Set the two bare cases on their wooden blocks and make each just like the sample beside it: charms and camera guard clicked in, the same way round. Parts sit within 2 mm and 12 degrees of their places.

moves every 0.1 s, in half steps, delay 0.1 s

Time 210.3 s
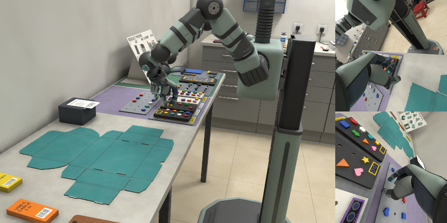C521 R491627629500600500449500414015t512520604i513559605m506537562r491534555e550546691 L503611558500600500427500431021t512477605i520444605m505444606r492466555e535517542

R464514512500470500500
R468522511500472500500
R483530507500484500500
R497532503
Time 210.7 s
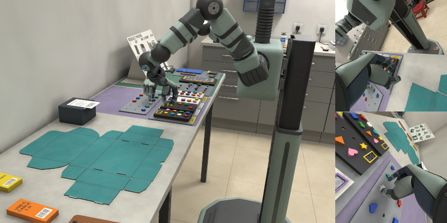C521 R482630631500600500471500404015t512520604i513559605m506537562r491534555e545552685 L503611558500600500427500431021t512477605i520444605m505444606r492466555e535517542

R502520501
hold
hold
hold
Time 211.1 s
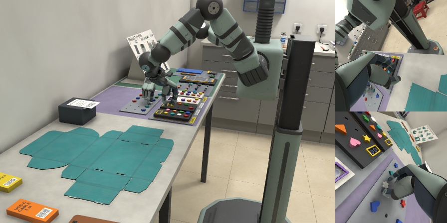C521 R482635632500600500473500404015t512520604i513559605m506537562r491534555e544555684 L503611558500600500427500431021t512477605i520444605m505444606r492466555e535517542

hold
R503502503t500503501i499497500
R503504503t500504501i499495500
Rt500504500i500495500
Rt500506500i500495500
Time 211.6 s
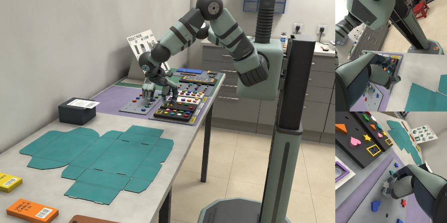C521 R482635632500600500473500404013t512521605i512557605m506537562r491534555e544555684 L503611558500600500427500431021t512477605i520444605m505444606r492466555e535517542

R504502501t501506499i501496499
Rt501509498i501493498m500500497r500500498
hold
Rt501508498i501493498r500500497
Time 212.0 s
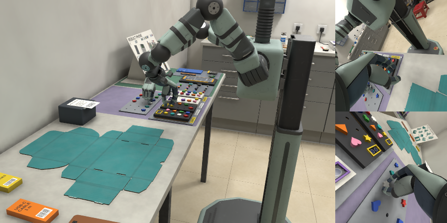C521 R482635632500600500472500404007t512525605i513552605m506537561r491534554e544555684 L503611558500600500427500431021t512477605i520444605m505444606r492466555e535517542

Rm500500497
Rr500500498
R502498499m500500497r500500498
R502486499
